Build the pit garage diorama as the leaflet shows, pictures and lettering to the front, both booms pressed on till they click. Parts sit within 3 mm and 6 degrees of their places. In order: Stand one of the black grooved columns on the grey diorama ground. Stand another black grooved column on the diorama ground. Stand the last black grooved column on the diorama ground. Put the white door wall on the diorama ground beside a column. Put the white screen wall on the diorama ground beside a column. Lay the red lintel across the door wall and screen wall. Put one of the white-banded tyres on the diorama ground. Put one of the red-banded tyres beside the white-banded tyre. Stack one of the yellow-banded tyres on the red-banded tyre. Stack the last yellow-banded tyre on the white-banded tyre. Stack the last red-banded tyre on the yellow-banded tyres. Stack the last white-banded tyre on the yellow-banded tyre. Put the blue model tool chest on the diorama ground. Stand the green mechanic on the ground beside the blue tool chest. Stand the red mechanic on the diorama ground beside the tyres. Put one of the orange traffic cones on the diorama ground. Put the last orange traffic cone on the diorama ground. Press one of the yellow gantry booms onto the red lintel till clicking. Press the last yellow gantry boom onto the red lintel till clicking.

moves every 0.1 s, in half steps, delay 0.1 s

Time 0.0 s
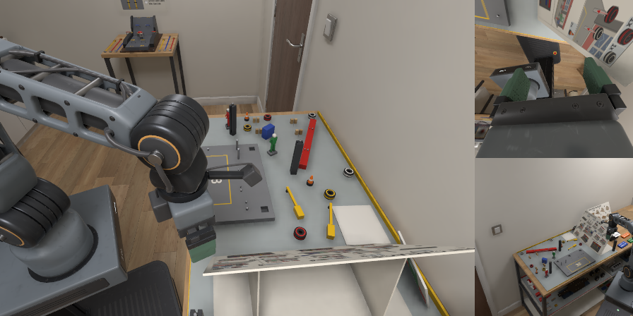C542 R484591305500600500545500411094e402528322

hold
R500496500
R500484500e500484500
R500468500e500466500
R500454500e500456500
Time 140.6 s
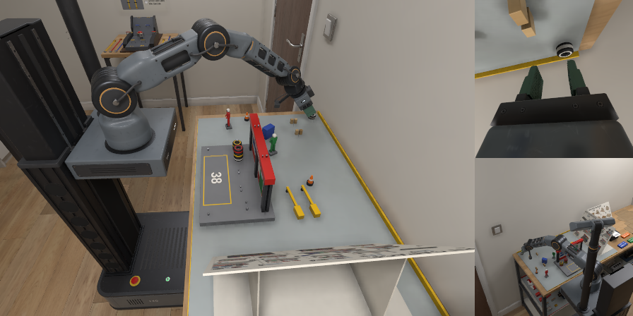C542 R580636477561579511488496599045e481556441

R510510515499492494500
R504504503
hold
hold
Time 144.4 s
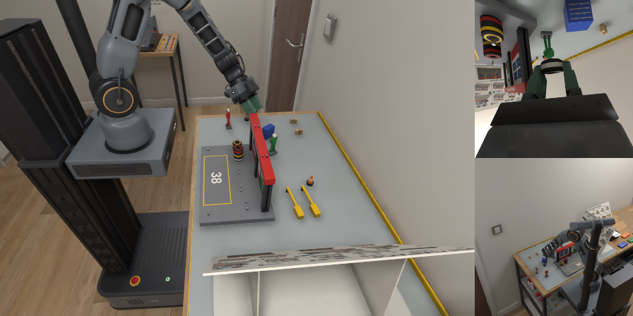C542 R515616438550577459564499576031e445512429

R445546412498532501500
R480540427498520501500
R505528451500510500500
R510514476
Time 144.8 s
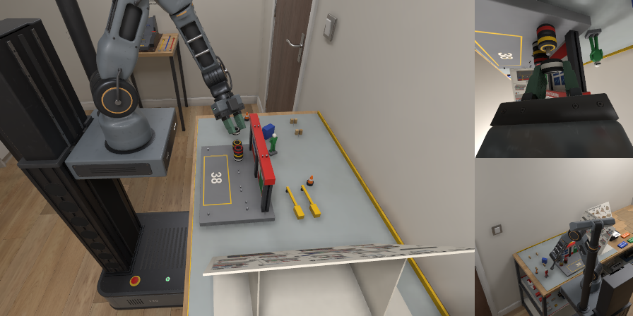C542 R502625421539576448580500560031e447512427

hold
hold
hold
hold
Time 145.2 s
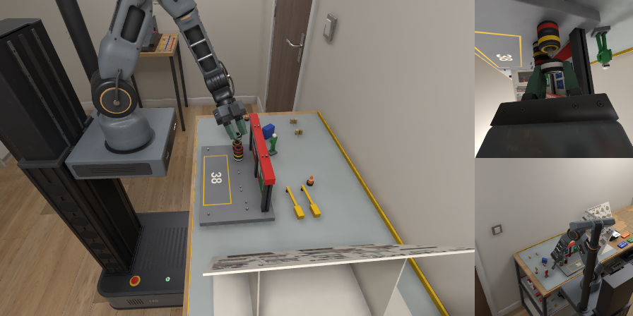C542 R503627418538577448581499558031e449513426

R500502500
R500506500
R500508500
R500508500
R500510500
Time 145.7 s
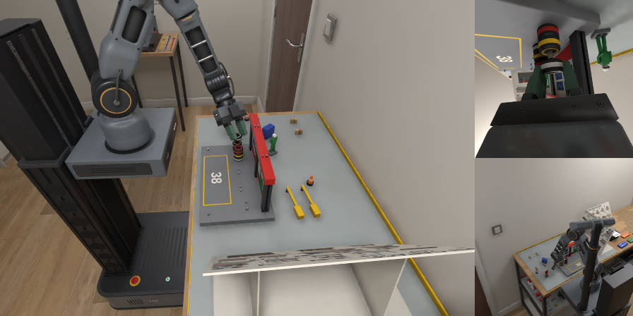C542 R503628418538577448581499558031e450514427

R500510500
R500510500
R500510500
R500510500
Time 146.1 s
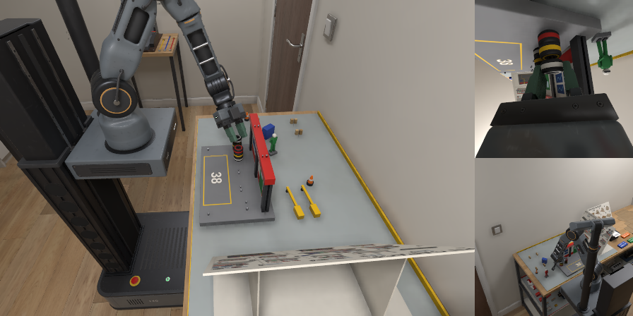C542 R503630418538577448581499558031e452515428

R500508500
R500506500
hold
hold
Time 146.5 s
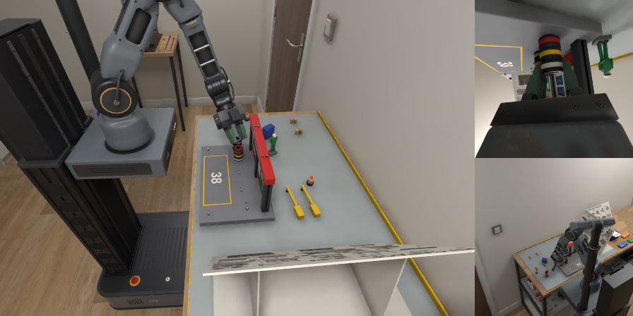C542 R503631418538576448581500558031e453516428

R500500500
hold
hold
hold
R500500500500500500515
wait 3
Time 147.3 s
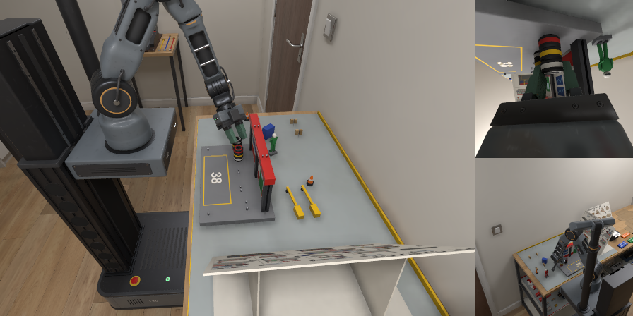C542 R503631418538576448581499558035e453516428

hold
hold
R499496503
R491482512
R483470523502508499500
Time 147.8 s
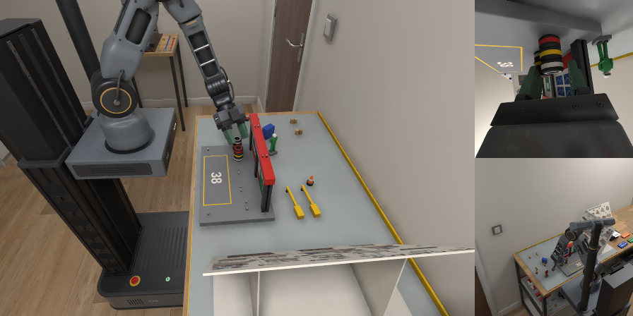C542 R503631418538576448581499558046e453516428

R482464530509528491500
R490466535515550482500
R502476537520564478500
R513490536520570475500
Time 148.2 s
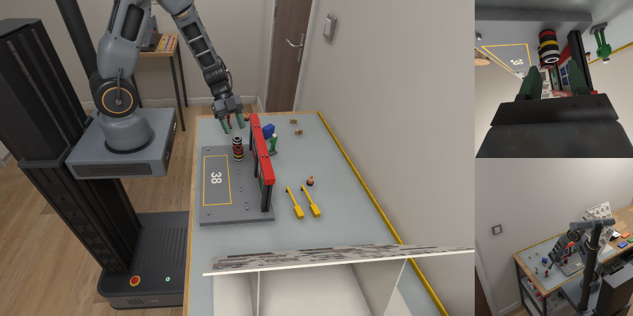C542 R500624424533577445591490540046e446512429

R521500534520570475500
R524506530520570475500
R525510525520572475500
R524512523522572474500
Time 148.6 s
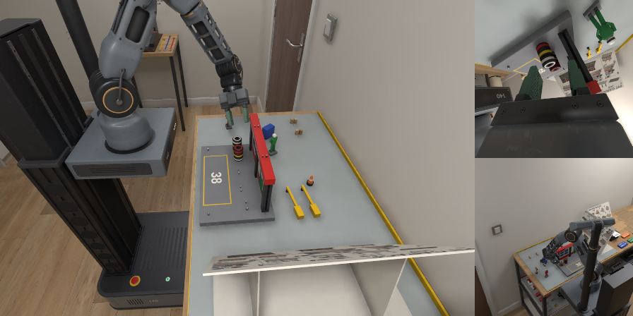C542 R504623432518581444594470486046e451516432

R525512520522570474500
R524510519520570475500
R526506518520570475500
R525506516522570474500
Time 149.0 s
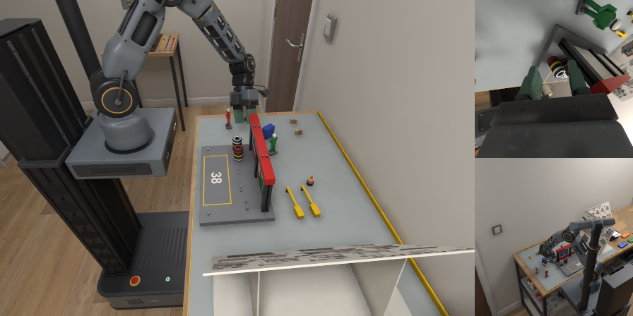C542 R510625436505587451565460436046e456520433

R527506515521568472500
R528508517520570473500
R528510519520570475500
R531512519522570474500
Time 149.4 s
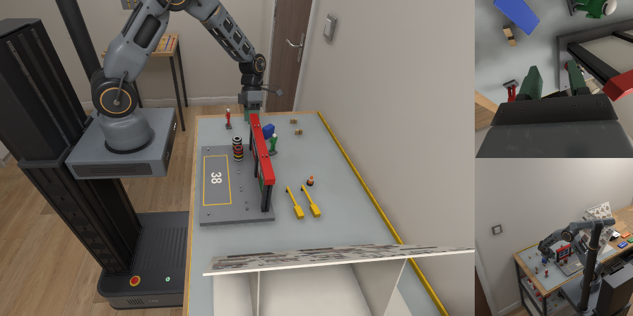C542 R515627440501593464514464408046e460522431

R533516518522570474500
R535518522522570474500
R539518524520568475500
R540516523519562476500
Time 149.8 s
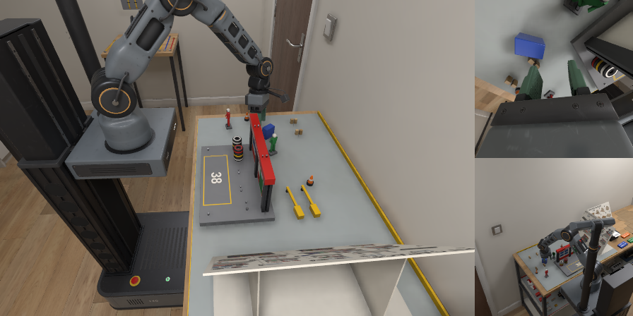C542 R523630445504598479458482411046e463524430

R535514522515550482500
R526510518511534487500
R512506509
hold
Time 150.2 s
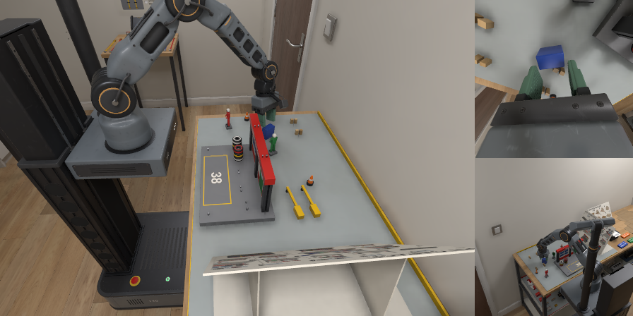C542 R530633449511599487426499432046e466527431

R500500500500500500500
hold
hold
R499500498500500500516
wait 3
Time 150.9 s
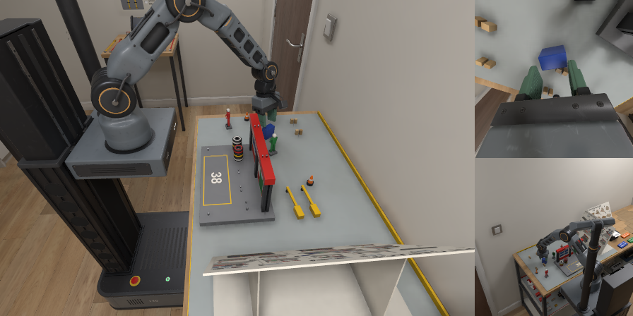C542 R531634449511599488425500433046e467527431

hold
hold
hold
hold
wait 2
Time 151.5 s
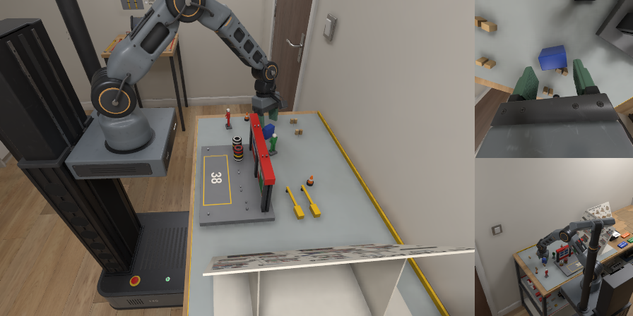C542 R531634449511599488425500433062e467527431

R500504500
R503520496
R504532495
R504532495
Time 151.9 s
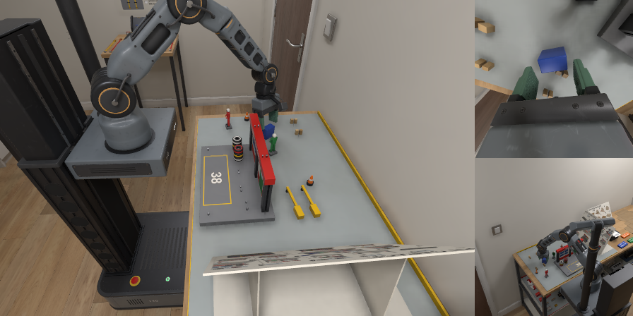C542 R531636449511599488425500433062e467528431

R504526495
R503520496
R503514496
R502506499
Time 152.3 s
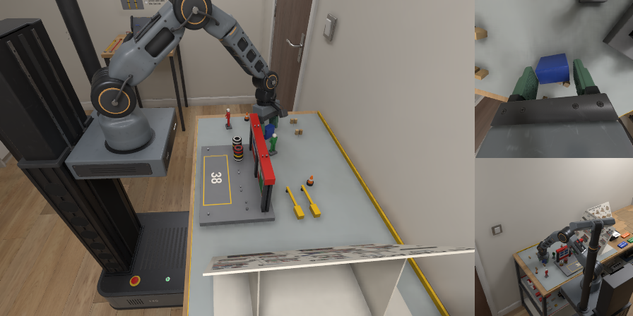C542 R532642448511599488425500433062e470532432

hold
hold
R500500500500498500460
R500500500500498500460
R500500500500500500460
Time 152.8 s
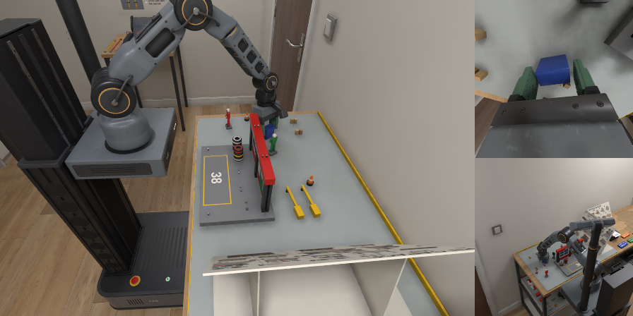C542 R532642448511599488426500433062e471532432

hold
R500500500500500500460
R500500500500500500460
R500500500500500500490
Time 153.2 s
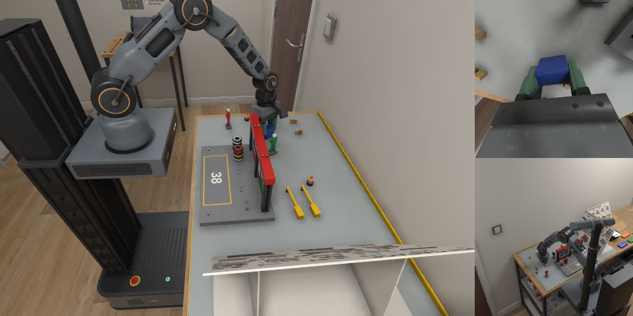C542 R532642448512599488426500433046e471532432

R499484498500500500490
R499460498500500500490
R498428496
R497404490500496500500
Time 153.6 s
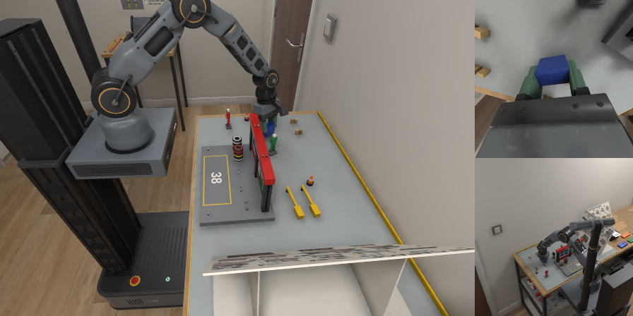C542 R532638448512599488426500433045e469530431

R493388479500488500500
R490382465500482500500
R483390443498476501500
R476404424498470501500
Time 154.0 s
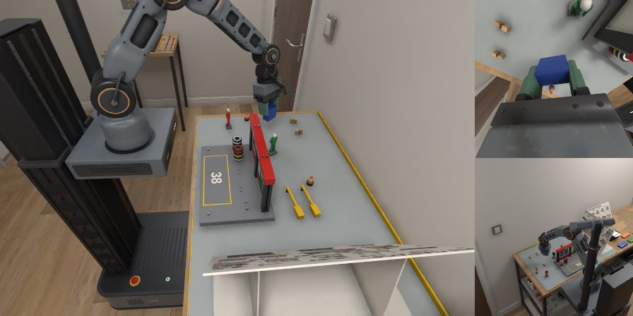C542 R530615444513598489432501427045e458518425

R469424407499466503500
R464442397499464503500
R457458393498462501500
R451470395500460500500
